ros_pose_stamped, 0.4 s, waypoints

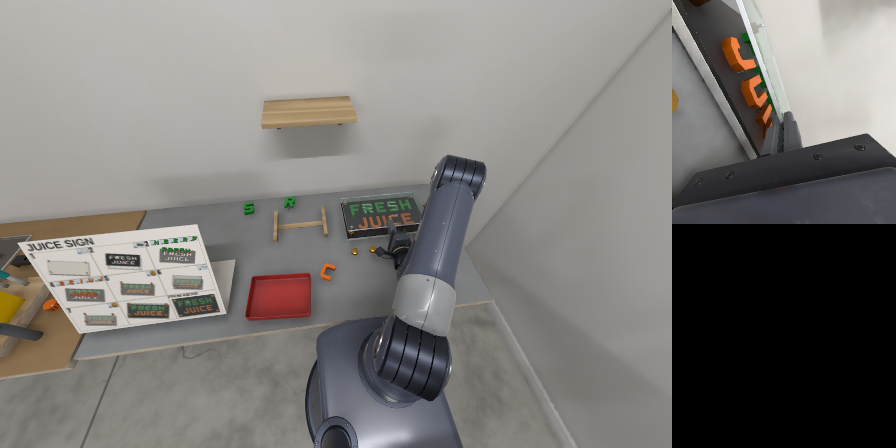R 509 -136 67, 100 -1 -10, 10 0 100, 5. Base. Head -8 52. Camera 16 142 749, 61 -8 -79, -14 -99 0
pose: {position: {x: 0.5089, y: -0.1358, z: 0.0668}, orientation: {x: 0.526, y: 0.522, z: 0.471, w: 0.479}}
gripper: {position: 0.0045}
base: {forward: 0.0000, left: 0.0000, turn_left: 0.000}
head: {pan: -0.139, tilt: 0.909}

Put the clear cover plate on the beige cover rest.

pose: {position: {x: 0.5087, y: -0.1333, z: 0.0821}, orientation: {x: 0.514, y: 0.512, z: 0.482, w: 0.491}}
gripper: {position: 0.0000}
head: {pan: -0.138, tilt: 0.909}
